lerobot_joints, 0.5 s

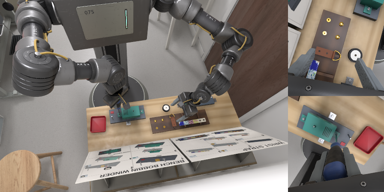R joints 108 -3 -118 118 -56 3 -10, 382 -24 168, 0 0 -100, 60 -80 0, 29. L joints 63 54 -75 107 -68 -1 -131, 462 266 95, 1 -42 -91, -100 -2 0, 82. Torso joints 771. Base. Camera 753 -26 1002, -41 15 -90, 24 97 5
{"right_j1.pos": 108.2, "right_j2.pos": -2.5, "right_j3.pos": -118.2, "right_j4.pos": 118.2, "right_j5.pos": -56.2, "right_j6.pos": 3.3, "right_j7.pos": -9.5, "right_grip.pos": 26, "left_j1.pos": 63.1, "left_j2.pos": 54.2, "left_j3.pos": -75.2, "left_j4.pos": 107.2, "left_j5.pos": -68.0, "left_j6.pos": -0.7, "left_j7.pos": -131.2, "left_grip.pos": 75, "t1.pos": 771.3, "forward.pos": 0.0, "left.pos": 0.0, "turn_left.pos": 0.0}

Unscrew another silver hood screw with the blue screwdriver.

{"right_j1.pos": 110.9, "right_j2.pos": -4.2, "right_j3.pos": -122.2, "right_j4.pos": 118.3, "right_j5.pos": -51.2, "right_j6.pos": 3.8, "right_j7.pos": -78.0, "right_grip.pos": 1, "left_j1.pos": 63.1, "left_j2.pos": 54.1, "left_j3.pos": -75.2, "left_j4.pos": 107.0, "left_j5.pos": -68.0, "left_j6.pos": -0.6, "left_j7.pos": -131.3, "left_grip.pos": 75, "t1.pos": 771.4, "forward.pos": 0.0, "left.pos": 0.0, "turn_left.pos": 0.0}
